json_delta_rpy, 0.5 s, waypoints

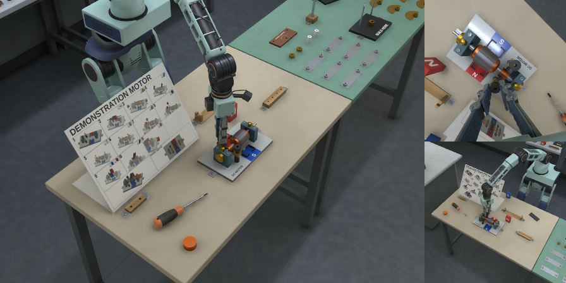R 633 -200 94, 0 1 -100, 82 -57 0, 22. Base. Camera 1375 -1196 1301, -44 56 -71, 79 62 0

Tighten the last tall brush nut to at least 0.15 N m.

{"arm": {"position": {"x": -0.1, "y": 0.1, "z": 0.1}, "rotation": {"roll": -0.6, "pitch": 0.1, "yaw": -66.4}, "grip": 0.00}, "base": {"forward": 0.2, "left": -0.1, "turn_left": 0.0}}
